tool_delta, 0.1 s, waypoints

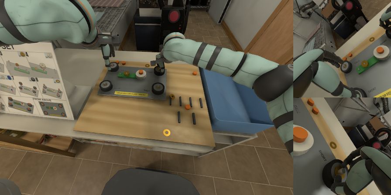R 56 395 452, 0 100 0, -22 0 98, 12, tips 14 22 91, 15 55 92, 5 38 54. L -144 262 354, 0 100 0, 5 0 -100, 69, tips 13 2 105, 18 -80 106, 3 -80 106. Base. Head 7 42. Camera 445, -2 82 57, 100 3 0

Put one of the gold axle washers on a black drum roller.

R500500501500500500488t500504499i501496498m500500500 L501500500500500499499t500499500i500500500m500501500 B500500499 E498501
